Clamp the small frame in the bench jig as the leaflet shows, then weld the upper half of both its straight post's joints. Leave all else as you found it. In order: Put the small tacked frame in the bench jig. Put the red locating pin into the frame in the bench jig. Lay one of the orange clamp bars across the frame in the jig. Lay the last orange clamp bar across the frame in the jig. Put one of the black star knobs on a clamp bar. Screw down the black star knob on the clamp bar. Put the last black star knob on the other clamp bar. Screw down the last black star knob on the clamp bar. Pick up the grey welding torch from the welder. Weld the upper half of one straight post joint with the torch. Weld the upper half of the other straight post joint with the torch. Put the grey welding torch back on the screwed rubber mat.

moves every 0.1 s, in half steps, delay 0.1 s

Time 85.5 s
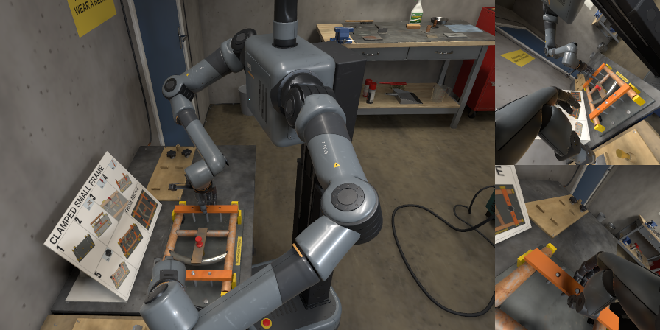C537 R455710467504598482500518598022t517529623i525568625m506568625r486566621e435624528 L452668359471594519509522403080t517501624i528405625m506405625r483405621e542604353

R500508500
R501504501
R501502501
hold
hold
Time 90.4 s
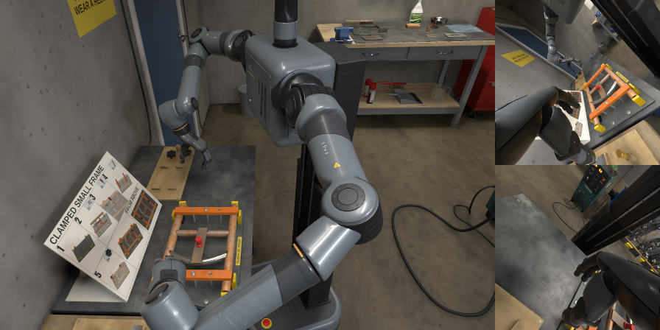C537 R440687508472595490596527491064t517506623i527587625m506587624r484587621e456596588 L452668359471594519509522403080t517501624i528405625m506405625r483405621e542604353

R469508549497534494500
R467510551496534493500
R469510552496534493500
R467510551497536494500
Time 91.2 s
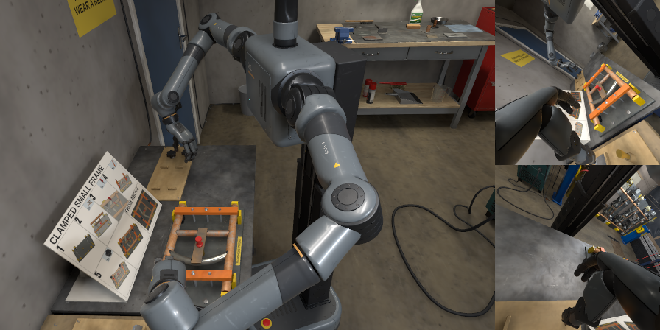C537 R426691531480598499579515441064t517506623i527587625m506587624r484587621e464587594 L452668359471594519509522403080t517501624i528405625m506405625r483405621e542604353

R467510551497536494500
R467510551497536494500
R466510552497536494500
R469510552498534491500
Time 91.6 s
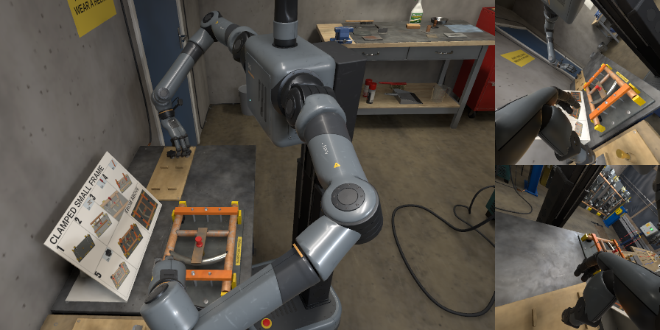C537 R418693543485599501560510421064t517506623i527587625m506587624r484587621e466586595 L452668359471594519509522403080t517501624i528405625m506405625r483405621e542604353

R467510551498534491500
R467510551497536494500
R466508552497536494500
R466508552497534494500e495508497
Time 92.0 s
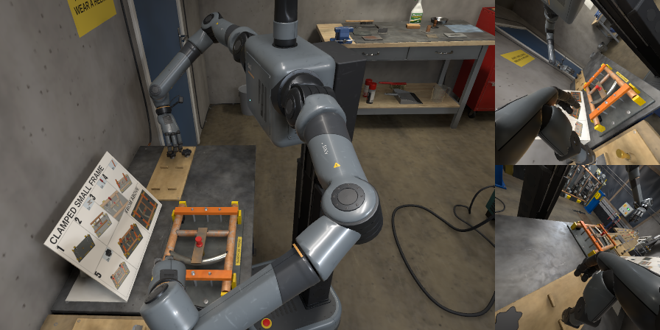C537 R412695555491600502537505407064t517506623i527587625m506587624r484587621e466588595 L452668359471594519509522403080t517501624i528405625m506405625r483405621e542604353

R467510551497534494500e492510497
R467510551497536494500
R470508548499532493500
R474508542497528494500
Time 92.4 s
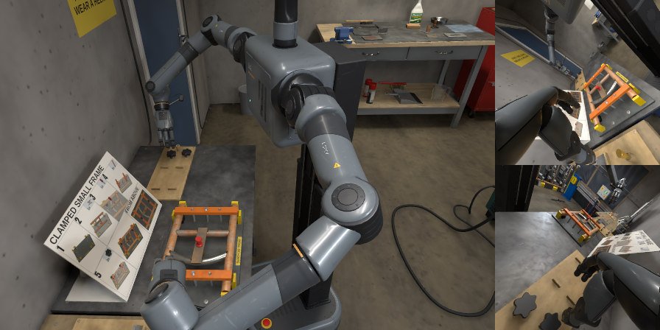C537 R405697566497600501511502401064t517506623i527587625m506587624r484587621e465591594 L452668359471594519509522403080t517501624i528405625m506405625r483405621e542604353

R481506530499520496500
R488504519500514497500
R494500508
hold
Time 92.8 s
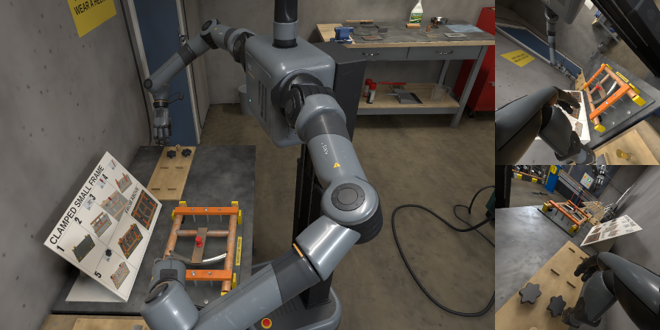C537 R401698572501600500497500400064t517506623i527587625m506587624r484587621e464593594 L452668359471594519509522403080t517501624i528405625m506405625r483405621e542604353

R500500500
hold
hold
R499508501
R499518501
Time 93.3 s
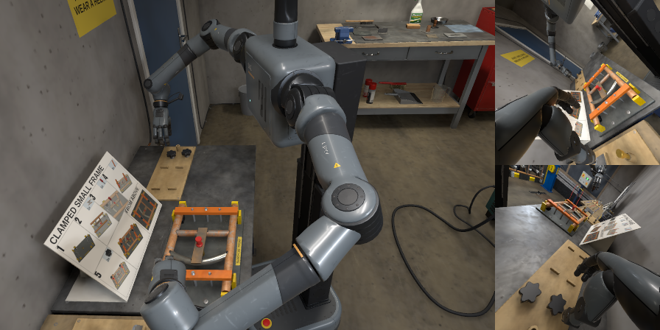C537 R401699572500600500497500400064t517506623i527587625m506587624r484587621e464594593 L452668359471594519509522403080t517501624i528405625m506405625r483405621e542604353

R500532503
R498544504
R497552505
R497552505
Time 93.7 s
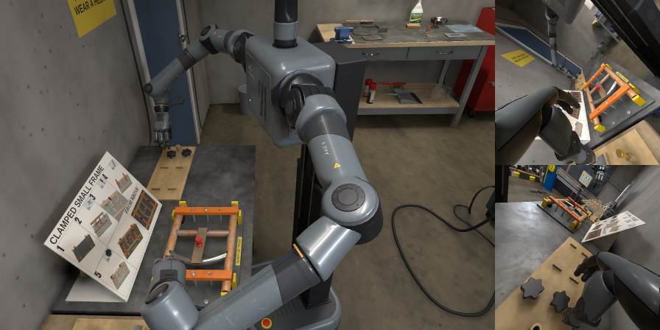C537 R400707573501600500497500400064t517506623i527587625m506587624r484587621e462601591 L452668359471594519509522403080t517501624i528405625m506405625r483405621e542604353

R498546504e487534482
R499538501e488528484
R497530500e494524487
R501524501e493518490
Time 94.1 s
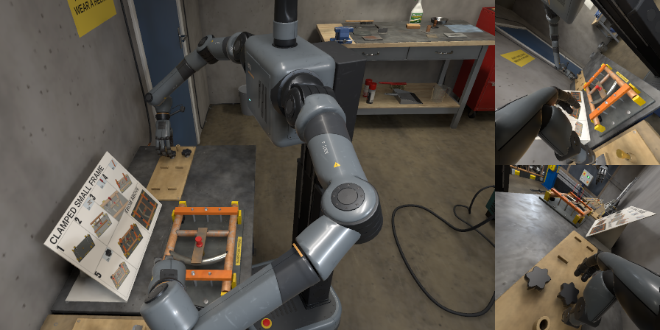C537 R400716574501600500497500400064t517506623i527587625m506587624r484587621e459609588 L452668359471594519509522403080t517501624i528405625m506405625r483405621e542604353

R501516501
R500510500
hold
hold
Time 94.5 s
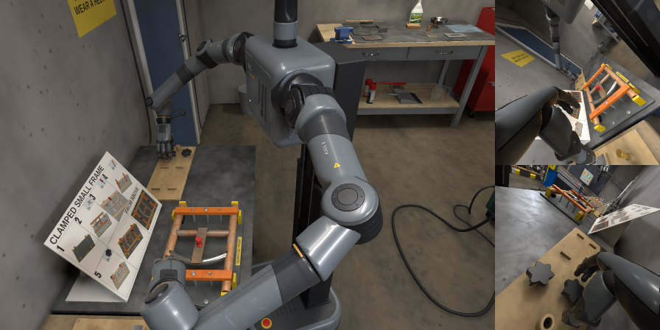C537 R400720574501600500497500400064t517506623i527587625m506587624r484587621e458611586 L452668359471594519509522403080t517501624i528405625m506405625r483405621e542604353

Rt500505500i500498500m500497500r500498500
Rt500507500i500496500m500495500r500495500
Rt500507500i500496500m500495500
Rt500505500i500496500m500495500r500495500
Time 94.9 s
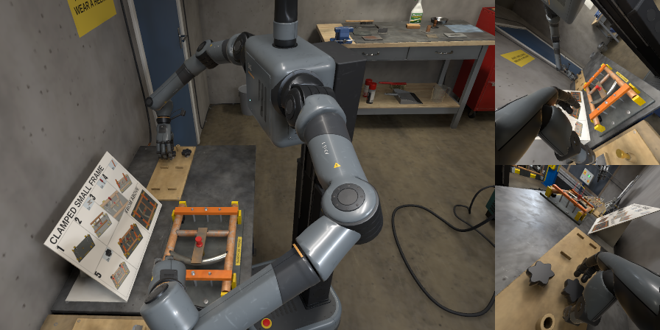C537 R400720574500600501497501400054t517512623i527584625m506583624r484583621e459610587 L452668359471594519509522403080t517501624i528405625m506405625r483405621e542604353

Rt500504500i500495500m500495500r500495500
Rt500504500m500495500r500495500
Ri500495500m500495500r500495500
Rt500503500i500495500m500495500r500495500
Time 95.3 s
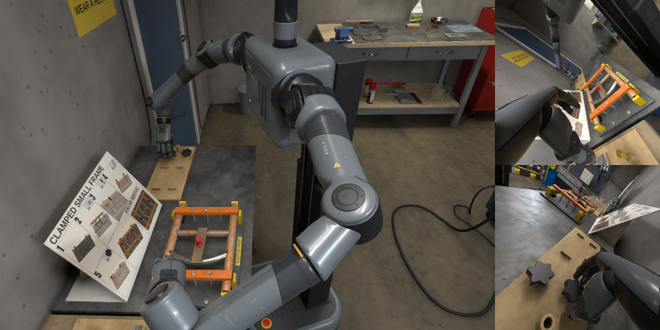C537 R400720574500600501497501400044t517517623i526578625m506577624r485577621e459610587 L452668359471594519509522403080t517501624i528405625m506405625r483405621e542604353

Rt500503500i500495500m500495500r500495500
Rt500499500i500499500m500495500r501494500
Rm500495500r501494500
Rt500507499i500495499m500499499
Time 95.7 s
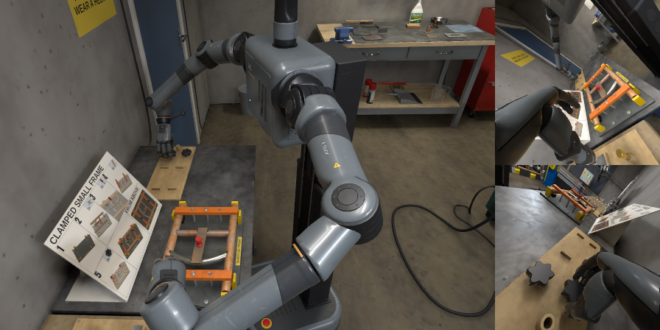C537 R400720574500600500497501400041t517516623i526576625m506571625r485570621e459610587 L452668359471594519509522403080t517501624i528405625m506405625r483405621e542604353

Rt502525495i499486497m500496498
Rt504539489i498479495m500491497
Rt504535489m500490497
Rt504535489i498477494m500488497r500498500
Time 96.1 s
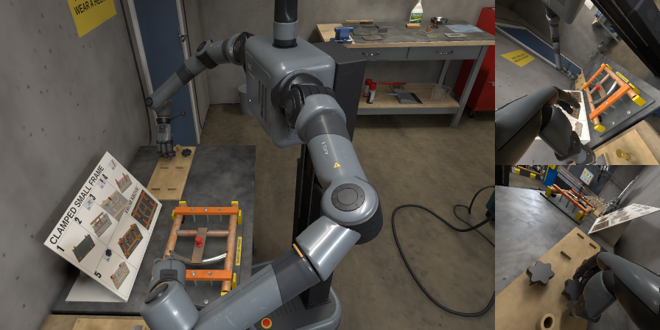C537 R400720574500600501497501400036t516521623i526575625m506572624r486568621e459610587 L452668359471594519509522403080t517501624i528405625m506405625r483405621e542604353

Rt505535488i498476493m500487496
Rt505536487i498475493
Rt506537487
Rt506538486i498474493m500486496
R500492500
R500482500t507539485i498473492m500486495
